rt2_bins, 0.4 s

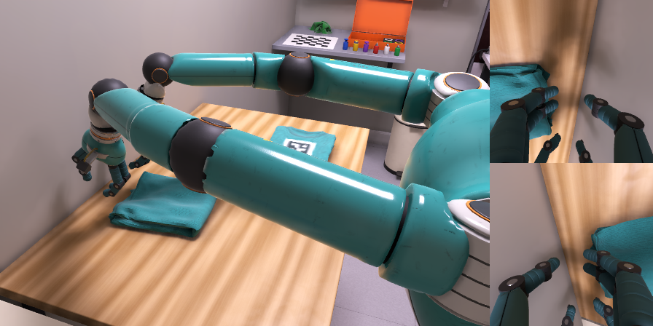R 777 -87 84, 38 14 -92, -93 10 -36, 35, tips 0 -26 145, 12 26 146, -12 25 146. L 767 32 85, 38 -12 -92, 92 9 37, 38, tips 0 28 145, 12 -27 147, -12 -27 147. Base. Camera 213 616 572, 30 -81 -50, -93 -36 2

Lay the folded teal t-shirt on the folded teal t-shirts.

0 110 117 145 143 147 82 179 128 125 129 128 130 128 128 130 128 110 130 145 128 139 128 177 128 128 128 128 128 128 128 128 128 128 128 128
